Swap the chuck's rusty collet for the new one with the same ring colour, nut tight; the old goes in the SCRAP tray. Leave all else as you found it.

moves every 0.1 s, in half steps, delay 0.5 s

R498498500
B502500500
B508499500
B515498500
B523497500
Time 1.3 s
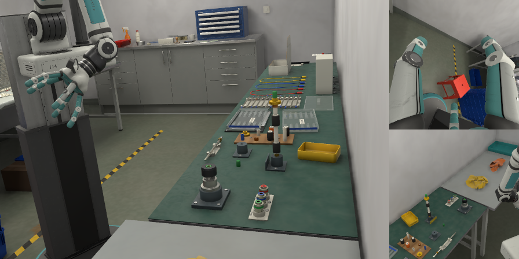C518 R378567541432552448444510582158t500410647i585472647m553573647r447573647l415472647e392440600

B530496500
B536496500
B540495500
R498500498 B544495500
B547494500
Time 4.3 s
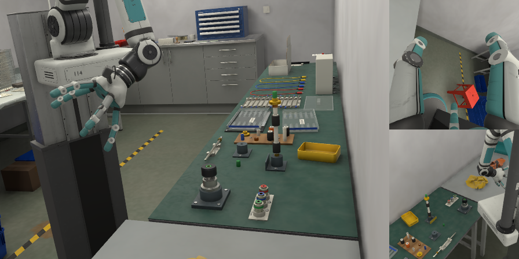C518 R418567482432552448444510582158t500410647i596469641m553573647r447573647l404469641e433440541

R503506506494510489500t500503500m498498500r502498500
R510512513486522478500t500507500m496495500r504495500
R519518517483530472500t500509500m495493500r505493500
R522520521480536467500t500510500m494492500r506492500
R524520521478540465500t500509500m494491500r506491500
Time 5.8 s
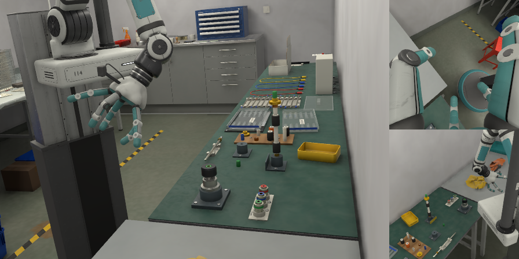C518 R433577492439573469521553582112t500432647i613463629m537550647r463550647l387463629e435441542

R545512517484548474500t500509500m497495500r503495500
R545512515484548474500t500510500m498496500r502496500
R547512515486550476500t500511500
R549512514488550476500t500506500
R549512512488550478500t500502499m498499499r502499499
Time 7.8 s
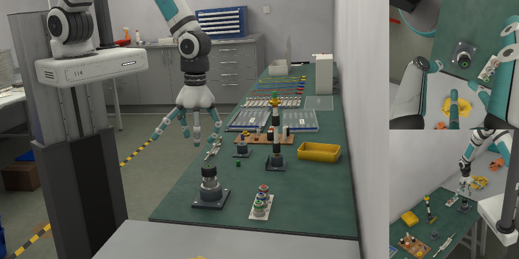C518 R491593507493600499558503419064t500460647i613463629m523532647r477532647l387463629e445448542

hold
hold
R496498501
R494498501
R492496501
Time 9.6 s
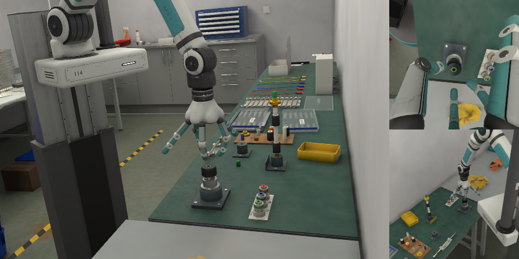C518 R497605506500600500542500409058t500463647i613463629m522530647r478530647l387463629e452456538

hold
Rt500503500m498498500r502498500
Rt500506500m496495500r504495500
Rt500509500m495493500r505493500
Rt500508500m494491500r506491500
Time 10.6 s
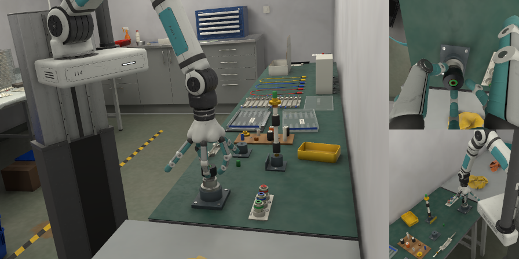C518 R497617506500600499542500409047t500469647i613463629m519526647r481526647l387463629e456465534

Ri493502506m492489494l507502506
Ri494502505m493489494r509487493l506502505
Rt500516492i494502505l506502505
Ri494502505l506502505
hold
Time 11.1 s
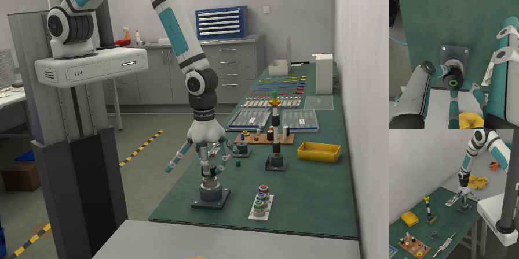C518 R497617506500600500542500409038t500473647i610464631m515521647r484523647l390464631e456465534

hold
Rm492489494r509486493
R498496498
Rt500517492
hold
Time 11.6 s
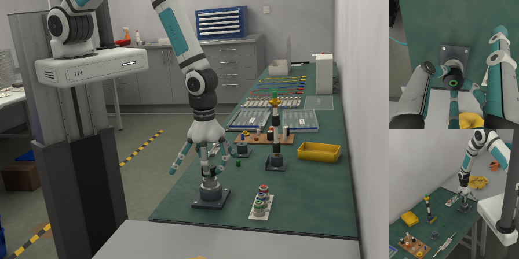C518 R497617506500600500542500409038t500473647i601467639m515521646r484523647l399467639e456465534

Rt500519490m491487492r510485491
Rt500521489m490486492r511483491
R498496498500492500500t500523487m489484490r512482489
R498496500500478500500
R498496498500452500500
R498496498500420500500r514483489
R496496499500400498500t500524487m493483491r517484489
R495494497500392498500
R497494496500392500500
R500496498500394500500m488484490r512482489
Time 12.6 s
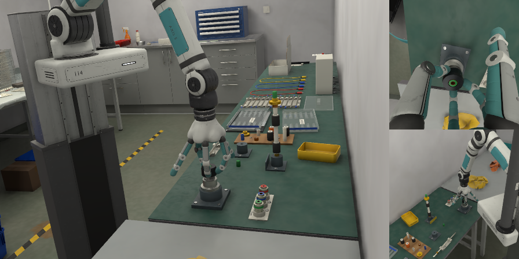C518 R497617506500600500553500415037t500473647i600467640m513522646r481521647l400467640e456465534

R500496498500394498500m487485490r510481490
R500496498500394498500
R500496498498394500500
R500496498498394500500
R500496498500394498500
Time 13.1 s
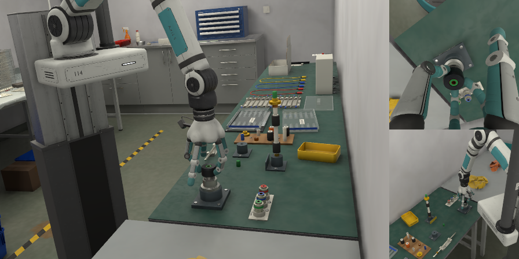C518 R496617506500600500600500491037t500473647i600467640m517520646r486523646l400467640e456465534

R502496498500394498500
R502496498500394500500
R502496498500394500500t500523488m487486491r509481490
R502496500500394498500
R502494500500394498500
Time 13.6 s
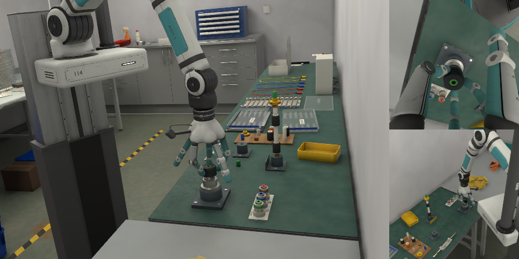C518 R496617506499600500562500578037t500473647i600467640m516520646r485522646l400467640e456465534

R502496500500396498500
R502496500500426500500
R500496500500468500500
hold
hold
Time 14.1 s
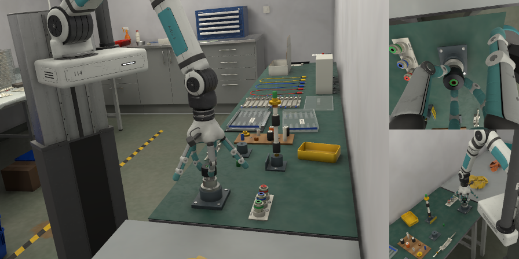C518 R496617506500600500469500595037t500473647i600467640m516521646r485522647l400467640e456465534

R502496502500506498500t500520490m490487492r509483491
R502498502500516498500t500509496m495494497r504492497
R500498502500538500500t500499500m499500500r499500500
R500498502500562500500m499501500
R500498500500584498500m499501500r499500500
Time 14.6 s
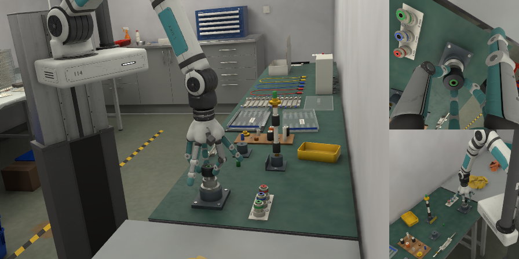C518 R496617506499600500432499573037t500474646i600467640m515521646r484522647l400467640e456465534

R498498500500600498500t500500499r499500500
R498498500500604500500t500498500m499501499r499501500
R498498500500604500500t500495500i502499498m502504499r497504500l498499498
R498498500500604500500t500495500i507498494m502504499l493498494
R496498501500604500500t500497500i508498494l492498494
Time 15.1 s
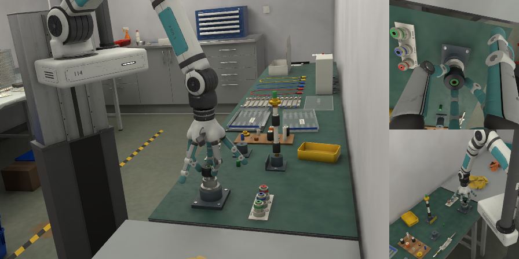C518 R496617506500600500462500592042t500472647i600467640m518523647r484524647l400467640e456465534

R496498501500604500500i510497492m501501500l490497492
R496498501500606500500i507498494r499500499l493498494
R498498500500606500500i505498496l495498496
R498498500502604500500
R498498500502604500500
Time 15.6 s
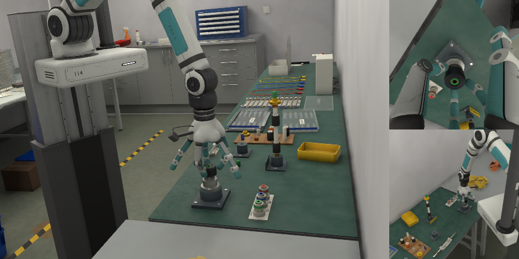C518 R497617506500600500556500583050t500467647i603466637m519527646r481527647l397466637e456465534

R496498501500604500500i501500499l499500499
R496498501498604500500
R498498500500604500500
R498498500500604498500
R498498500500604498500
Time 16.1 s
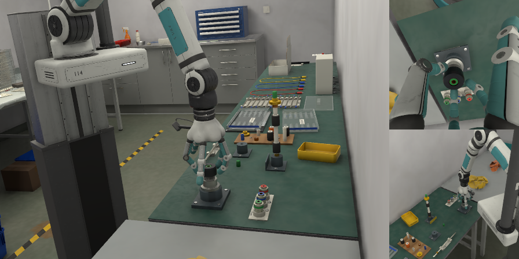C518 R497617506500600500600500498052t500466647i612463630m520527646r480527646l388463630e456465534

R498498500500604500500
R498498500500604500500
R496498501500604500500
R496498501500604500500
R498498498500604500500
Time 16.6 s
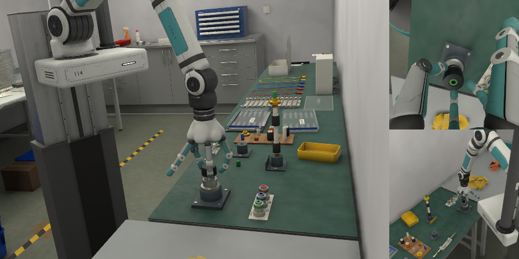C518 R497617506500600500554500416052t500466647i611464631m520527646r480527646l389464631e456464534

R498498500500604498500
R498498500500604498500
R496498501500604500500
R496498501500606500500t500501500
R498498500500604500500t500505500m497497500r502497500
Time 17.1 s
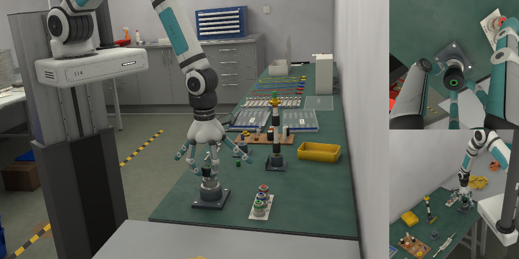C518 R497617506499600500459499409052t500466647i611464631m520527646r480527646l389464631e456465534

R498498500500602500500t500508500m495494500r504494500
R498498500500568500500t500505500m494492500r506492500
R498498500500520500500t500505500m497496500r503497500
R498498500500476500500t500504498i501499499m498497498r501498499l499500499
R498498500500444498500t500511495i499500501m494493495r504494496l501500501
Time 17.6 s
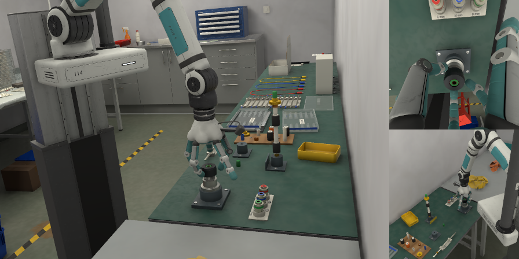C518 R497617506500600500401500485051t500467647i611464631m520527646r480527646l389464631e456465534

R498498500500420498500t500516492i496501504m492488493r508489494l504501504
R498498500500404500500t500516492i493503506m492487493r509489494l506502505
R498496500500398500500i493502506l507502506
R498496498500396500500i494502505r509490494l506502505
R498496498500396500500i494502505l506502504
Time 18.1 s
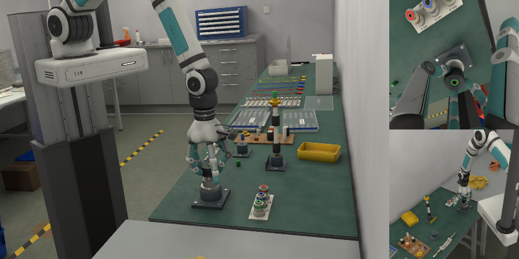C518 R497617506499600500401499510041t500473647i611464631m517524647r483523647l389464631e456465534

R498496498500396500500i496501503l503501502
R498496498500394498500l502501502
R498496498500394498500r510490494l504501503
R500496498500396500500m494487494l503501502
R500496498500396500500l501500500
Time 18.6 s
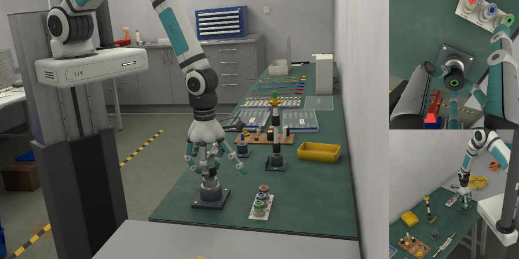C518 R496617506499600500431499427039t500474646i603466638m515523646r483522646l397467638e456465534

R500496498500396498500
R500496498500396498500
R500496498500396500500
R500496498500394500500
R500496500500394498500
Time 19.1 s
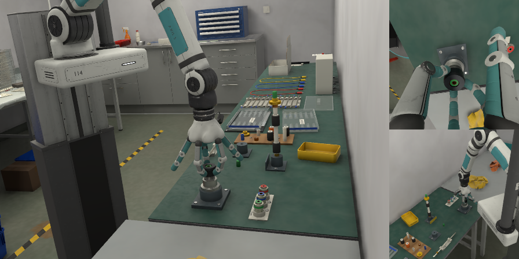C518 R496617506500600500523500403039t500474646i600467640m515523646r483522646l403469642e456465534

R500496500500396498500
R500496500500396500500
R500496500500396500500
R500496500500396498500
R500496500500394498500
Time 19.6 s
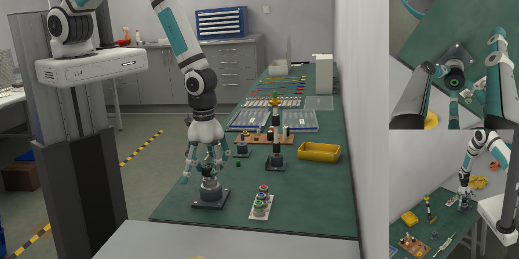C518 R496617506500600500594500467038t500474646i600467640m516523646r483522646l406469644e456465534

R500496502500394500500
R498496502500396500500
R498496500500396498500r508492495
R498496500500396498500
R498496500500396500500
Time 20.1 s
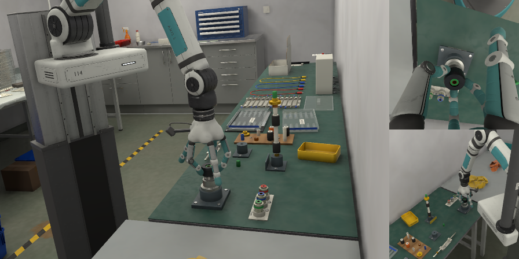C518 R496617506500600501580500560038t500474646i600467640m516522646r484522646l406469644e456464534

R498496500500394500500
R498496500500394500500
R498496500500416500500
R498496500500458498500
R498496500500488498500t500513493m493489494r507492495
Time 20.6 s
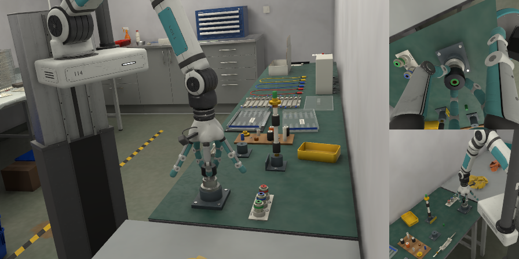C518 R497617506500600500494500600038t500474646i600467640m517522646r484522646l406469644e456464534

Rt500510496i499501501m494491496r505494497
Rt500511495m494490495r506493496
R498496500500504500500t500506497m497494497r503496498l497499498
R498498500500508500500t500501500i501499499m500499500r500499500l499500500
R496498501500524500500t500499500i501499499m500501500r499500500
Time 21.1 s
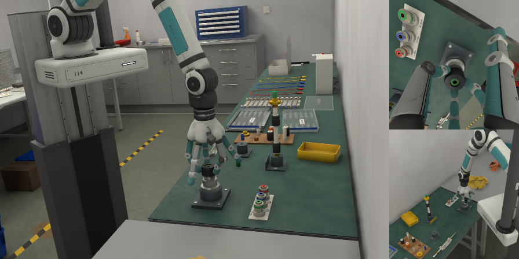C518 R497617506500600500431500573039t500474646i600467640m517523646r484522646l406469644e456464534

R496498501500550500500r499500500
R496498501500572500500t500500499m500501499r499500499
R498498500500590500500t500499500m500501500r499501500l501500500
R498498500500600500500t500495500i505498496m502503500r498503500l496499497
R496498501500604500500l496499498
R496498501500606498500m501502500l495498497
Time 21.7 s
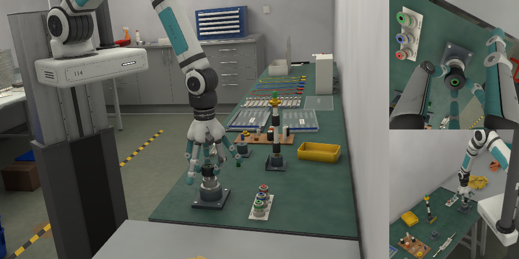C518 R497616506500600500438500579042t500472647i599468641m518523647r484524646l406469644e456464534

R498498500500606498500i510497492l490497493
R498498500500604500500i509498493r499501500l489496491
R498498500500604500500i508498494l490497492
R496498501502604500500i511497490l493498494
R496498501502604500500l494498494
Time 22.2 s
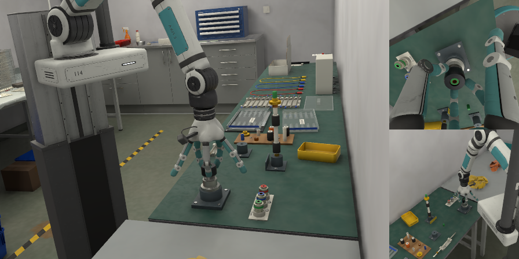C518 R497616506500600500518500598048t500468647i598467641m520526647r482526646l403469642e456464534

R498498498500604500500i507498494
R498498500500604500500i507498494l497499497
R498498500500604500500i504499496l498499498
R498498500500604500500i502499498
R498498500500604500500i502499498l496499496
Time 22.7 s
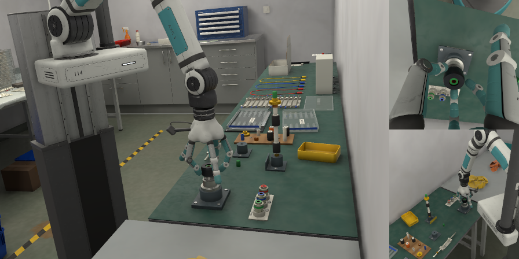C518 R497617506500600500592500539051t500467647i606466636m520527647r480527646l391465633e456464534

R496498501500606500500
R496498501500606500500i501500499
R498498500500604500500
R498498500500604498500
R498498500500604498500
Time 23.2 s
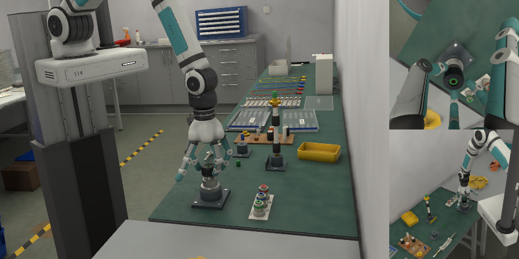C518 R497617506500600500583500444051t500467647i611464631m520527647r480527646l390464632e456464534

R496498499500604500500
R496498499500604500500
R498498500500604500500
R498498500500604500500
R498498500500604500500
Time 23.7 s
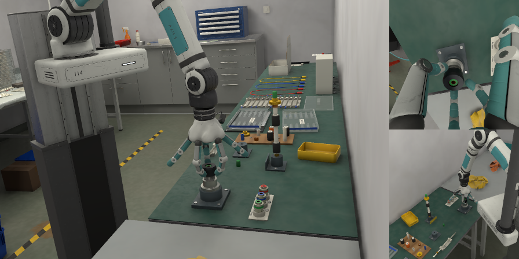C518 R497617506500600500498500400051t500467647i613464629m520527647r480527646l389464631e456464534

R498498500500604500500t500502500m498498500r501499500l498499498
R498498500500604500500t500506500m496495500r503496500
R496498501500594500500t500509500m497496500r505493500
R496498501500550500500t500505500m497496500r504495500
R498498500500502498500t500501500m499499500r499500500
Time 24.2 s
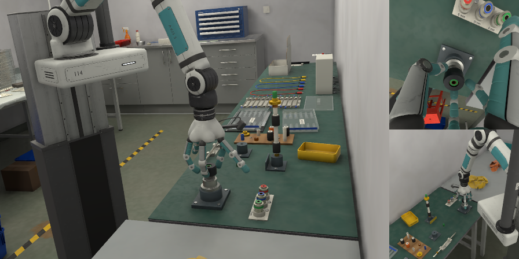C518 R497617506499600500416500446051t500467647i613464629m520527647r480527646l389464631e456464534

R498498500500462498500t500506496i498500502m496495497r502496497l499500499
R498498500498434500500t500513493i495501505m492490494r506491495l502501502
R498498500498412500500t500516492i494502505m491487493r509488494l505502505
R498496500500400500500i494502505m492487494l507502506
R498496500500396500500i494502505l507502506
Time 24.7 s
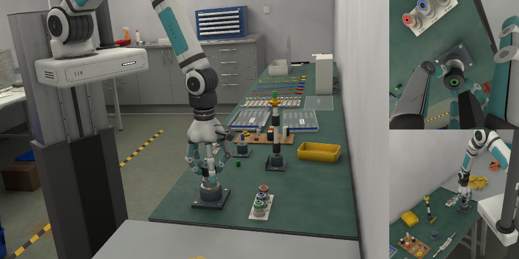C518 R496617506499600501403499525041t500473647i613464629m517523647r483524647l389464631e456464534

R498496500500396500500i494502505m493487494l506502504
R498496500500396500500i494502505r509490494l504501503
R498496500500396500500l504501502
R498496498500394500500r510490494l504501503
R498496498500394500500
